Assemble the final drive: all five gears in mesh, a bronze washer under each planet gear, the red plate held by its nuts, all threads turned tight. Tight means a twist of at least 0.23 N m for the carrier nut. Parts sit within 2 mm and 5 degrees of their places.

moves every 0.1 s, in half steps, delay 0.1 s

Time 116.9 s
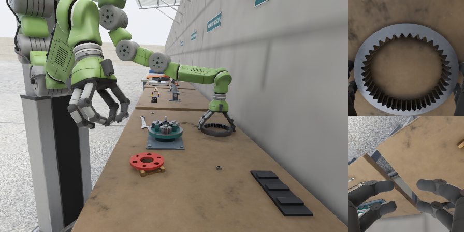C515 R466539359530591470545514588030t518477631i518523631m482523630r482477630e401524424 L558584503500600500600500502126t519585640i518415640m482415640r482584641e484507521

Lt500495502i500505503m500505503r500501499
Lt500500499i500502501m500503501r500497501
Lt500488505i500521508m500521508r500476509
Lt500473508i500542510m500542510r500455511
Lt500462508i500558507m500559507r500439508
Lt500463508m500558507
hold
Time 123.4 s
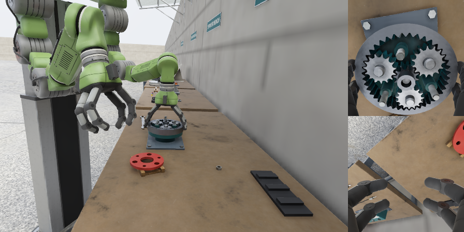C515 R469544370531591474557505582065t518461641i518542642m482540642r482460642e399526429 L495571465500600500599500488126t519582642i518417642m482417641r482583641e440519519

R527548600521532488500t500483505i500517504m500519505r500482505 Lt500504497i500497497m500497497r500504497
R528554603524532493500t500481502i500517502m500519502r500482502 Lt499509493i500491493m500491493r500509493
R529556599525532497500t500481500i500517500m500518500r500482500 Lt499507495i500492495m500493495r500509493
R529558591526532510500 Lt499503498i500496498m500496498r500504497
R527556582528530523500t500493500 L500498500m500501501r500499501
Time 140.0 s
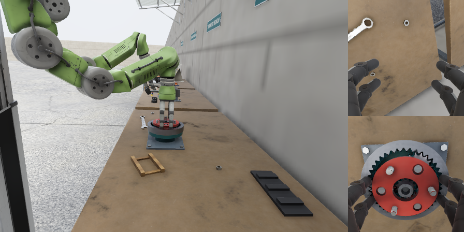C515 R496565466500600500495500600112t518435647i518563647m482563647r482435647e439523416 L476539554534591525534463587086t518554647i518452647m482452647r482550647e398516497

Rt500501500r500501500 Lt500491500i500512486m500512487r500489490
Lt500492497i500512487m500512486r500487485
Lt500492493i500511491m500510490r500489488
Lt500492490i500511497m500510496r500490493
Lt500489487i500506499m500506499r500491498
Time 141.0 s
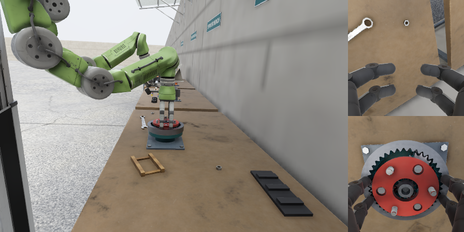C515 R496565466500600500495500600112t518436647i518564647m482564647r482436647e439523416 L476539554534591525534463587033t518526631i518478630m482478631r482523631e398516497

Lt500496500i500500501m500500501r500499500
R498484498 Lt500493498i500504499m500505499r500495499
R498466498 Lt500498501i500495502m500496502r500504502
R501444496500498498500
R504430493500492498500t500501500i500499500m500499500r500502500 Lm500496501
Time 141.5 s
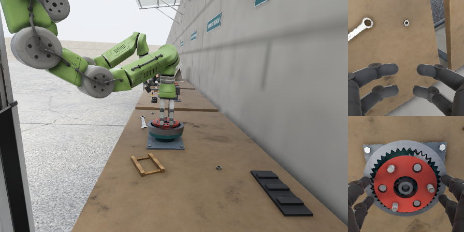C515 R496561466500600500495500600112t518436647i518564647m482564647r482436647e440520416 L476539554534591525534463587026t518522630i518480630m482481630r482519630e398516497

R511436478504472491500t500507500i500494500m500493500r500507500
R519458461506450481500t500512500i500489500m500488500r500512500
R528476449507430471500i500489500m500488500r500512500
R536486442506420464500t500507500i500489500m500488500r500512500
R536494439501414461500t500504500i500489499m500488497r500512497
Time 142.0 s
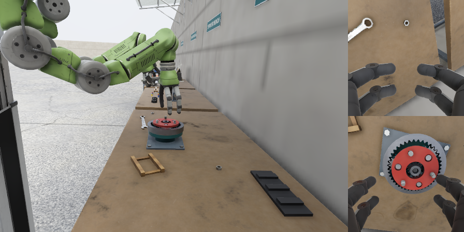C515 R501549458515598508455499589090t518447647i518553647m482552647r482448647e435521408 L476539554534591525534464587029t518523631i518477631m482478631r482522631e398516497

R537500437492414461500t500504500i500489495m500488493r500512493
R539504437484416463500t500506500i500488490m500487487r500513487
R541508437477416466500t500508497i500487485m500488487r500512487
R541512437470414469500t500509493i500489488m500489491r500510491
R540516439465414474500t500509490i500490494m500490496r500510496
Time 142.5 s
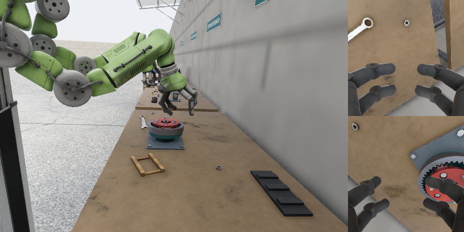C515 R513550442535592518409529530060t518457645i518533634m482531633r482469633e428526398 L476539553534591525534463587029t518523631i518477631m482478631r482522631e398516497

R543522438459416481500t500511487i500491498
R543526436458416486500t500511490i500495499
R543530436458416495500t500509494i500496500m500498500
R545534436458416503500t500507498
R548538435462416514500t500497502i500499500m500498499r500502499
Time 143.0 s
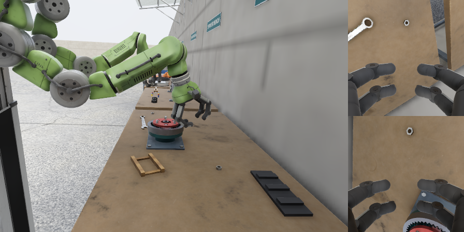C515 R524557425533593513422535448035t518473631i518523631m482523631r482477631e435523396 L476539553534591525534463587029t518523631i518477631m482478631r482522631e398516497

R548542435466416523500t500502498i500493497m500492497r500508497
R547544439471418528500t500504500i500500499m500499500r500501500
R542544442477422530500t500507497i500494498m500495498r500505498
R530546458485434523500t500503500i500503501m500504501r500496501
R516550473493448515500m500503501r500497501
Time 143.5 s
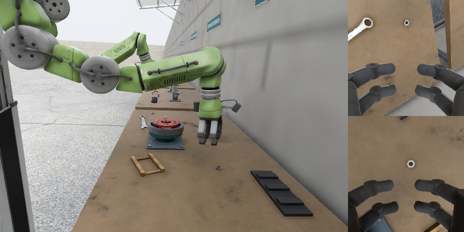C515 R536569409505600502476503403025t518478630i518519629m482519629r482481629e458511396 L477539553534591525534463587029t518523631i518477631m482478631r482522631e398516497

R505546487496464507500
R499536496498476502500i500502501
R496522499498486498500
hold
hold
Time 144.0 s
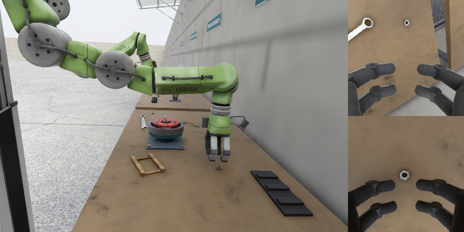C515 R537578406500600500502500400029t518478630i518522630m482522630r482478630e461511396 L476539553534591525534463587029t518523631i518477631m482478631r482522631e398516497

hold
R498516500502492500500
R498530500502484500500
R498536500500482498500
R498532500500486498500
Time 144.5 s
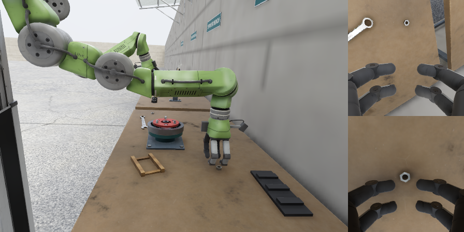C515 R538583407499600500509501400029t518478630i518522630m482522630r482478630e462512396 L476539553534591525534463587029t518523631i518477631m482478631r482522631e398516497

R498528500500492498500
R498522498
R496512499
R498502500
hold
